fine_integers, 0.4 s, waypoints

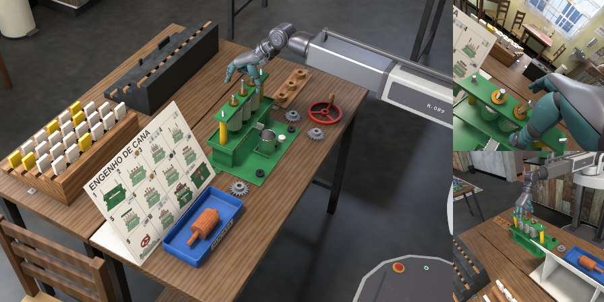R 845 -23 257, 0 11 -99, 100 0 0, 93, tips 15 -9 122, 24 103 119, 6 104 123, -9 33 85, -20 34 78. Base. Camera 215 1208 1324, 35 -62 -70, -87 -49 0
84488,-2348,25744,-21594,-21683,-1217,9310,1500,-933,12181,2362,10303,11928,623,10425,12259,-942,3345,8485,-2003,3436,7765,0,0,0

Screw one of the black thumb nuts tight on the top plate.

84337,-2475,26835,-21591,-21682,-1213,8601,1495,-159,12172,2362,9703,12128,643,9688,12261,-854,3115,7767,-1803,3236,7165,3,4,0
